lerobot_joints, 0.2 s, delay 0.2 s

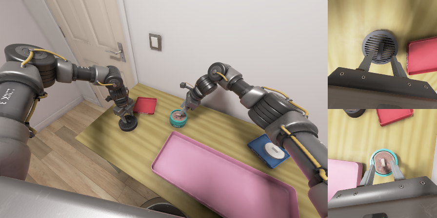R joints 75 7 -69 55 -78 -5 -137, 624 -4 120, 1 45 -89, 100 -2 0, 44. L joints 96 35 -124 92 -58 4 35, 550 308 64, 2 -2 -100, 93 -37 3, 50. Torso joints 742. Base. Camera 128 14 656, 66 12 -74, 17 -98 0
{"right_j1.pos": 74.7, "right_j2.pos": 7.0, "right_j3.pos": -68.5, "right_j4.pos": 55.4, "right_j5.pos": -77.6, "right_j6.pos": -4.5, "right_j7.pos": -136.8, "right_grip.pos": 40, "left_j1.pos": 96.3, "left_j2.pos": 34.7, "left_j3.pos": -124.0, "left_j4.pos": 91.5, "left_j5.pos": -58.0, "left_j6.pos": 3.8, "left_j7.pos": 35.1, "left_grip.pos": 46, "t1.pos": 741.7, "forward.pos": 0.0, "left.pos": 0.0, "turn_left.pos": 0.0}

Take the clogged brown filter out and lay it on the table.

{"right_j1.pos": 74.8, "right_j2.pos": 7.1, "right_j3.pos": -68.4, "right_j4.pos": 55.6, "right_j5.pos": -77.7, "right_j6.pos": -4.6, "right_j7.pos": -136.6, "right_grip.pos": 30, "left_j1.pos": 98.4, "left_j2.pos": 37.9, "left_j3.pos": -122.7, "left_j4.pos": 101.9, "left_j5.pos": -45.2, "left_j6.pos": -4.4, "left_j7.pos": 11.8, "left_grip.pos": 85, "t1.pos": 740.6, "forward.pos": 0.0, "left.pos": 0.0, "turn_left.pos": 0.0}
